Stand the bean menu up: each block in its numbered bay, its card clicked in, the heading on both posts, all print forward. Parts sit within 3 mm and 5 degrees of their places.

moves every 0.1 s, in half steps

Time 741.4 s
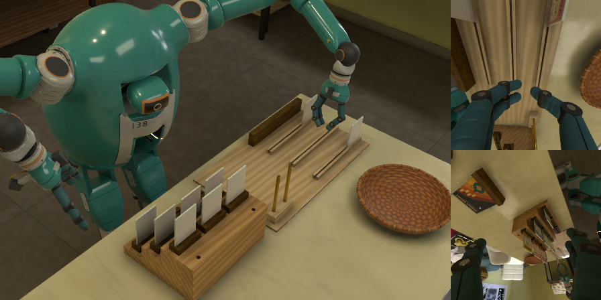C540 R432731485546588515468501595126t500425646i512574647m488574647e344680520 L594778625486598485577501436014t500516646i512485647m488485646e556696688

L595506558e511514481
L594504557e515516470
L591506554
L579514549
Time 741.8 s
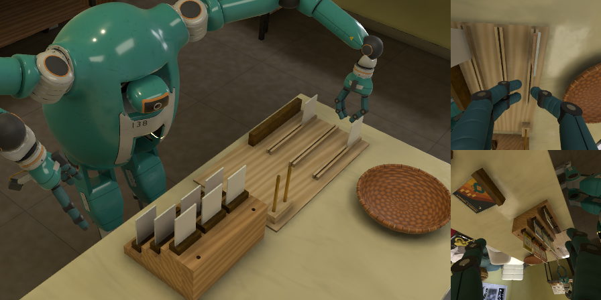C540 R432731485546588515468501595126t500425646i512574647m488574647e344679520 L614779637487598485577500436014t500516646i512485647m488485646e559700682

L557516535500500497500
L534518521
L516512509
hold
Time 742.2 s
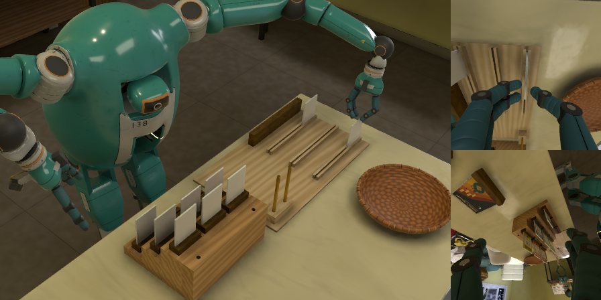C540 R432731485546588515468501595126t500425646i512574647m488574647e344679520 L622782642488598485577500436014t500516646i512485647m488485646e562706676

hold
hold
hold
L500518500
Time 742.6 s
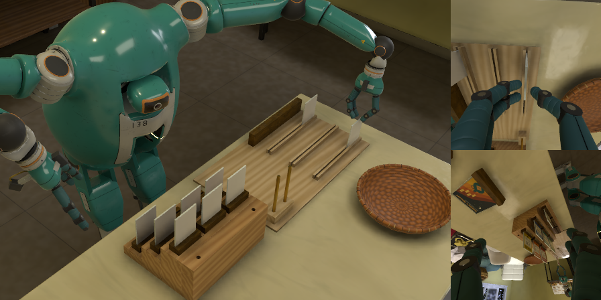C540 R432731485546588515468501595126t500425646i512574647m488574647e344679520 L622783642488598485577499436014t500516646i512485647m488485646e562705676

L500538500
L500558500
L502562501t500495500i500504500m500504500
L500546500t500494500i500505500
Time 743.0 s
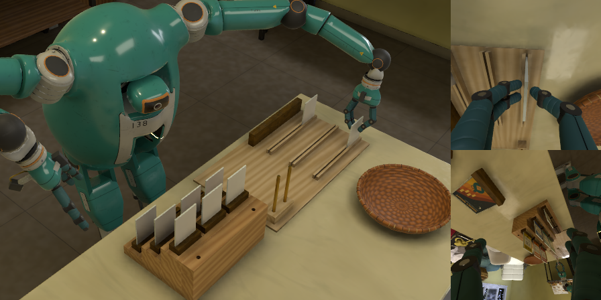C540 R432731485546588515468501595126t500425646i512574647m488574647e344679520 L622794642488598485577500436011t500514646i512486647m488486646e562711674

L500524500i500505500m500504500
Lt500494500i500505500m500505500
Lt500494500i500505500m500505500
L500500500i500505500
